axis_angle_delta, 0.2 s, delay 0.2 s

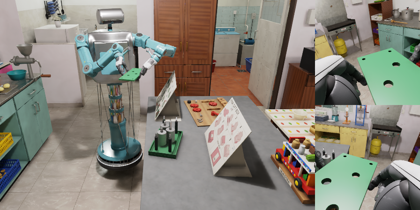R 464 96 320, 28 47 -84, 86 -50 1, 45, tips 11 6 124, 13 89 125, 6 44 73. L 520 200 322, -21 -46 -86, -90 44 -2, 44, tips 11 -7 124, 13 -88 125, 6 -44 73. Base. Camera 2224 29 854, -90 15 -41, 17 99 -1

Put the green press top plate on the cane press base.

right position: 0.1 0.3 0.2; rotation: 0.53 -0.45 0.72 0.6; gripper: 4.8; thumb: 0.4 -0.2 0.0; index: 0.3 0.1 0.0; middle: 0.0 0.0 -0.1
left position: -0.2 -0.4 0.2; rotation: -0.45 0.15 -0.88 0.7; gripper: 4.7; thumb: 0.4 0.2 0.0; index: 0.2 -0.1 0.0; middle: 0.0 0.0 -0.1
base: 11.8 -2.4 4.5
